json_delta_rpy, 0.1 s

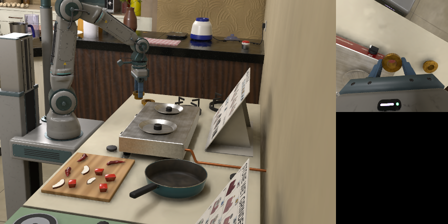R 333 220 134, 0 1 -100, -52 86 1, 52. Base. Camera 862 -1668 719, -19 93 -32, 98 22 4

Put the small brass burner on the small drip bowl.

{"arm": {"position": {"x": 25.8, "y": -11.6, "z": 6.2}, "grip": 0.38}}
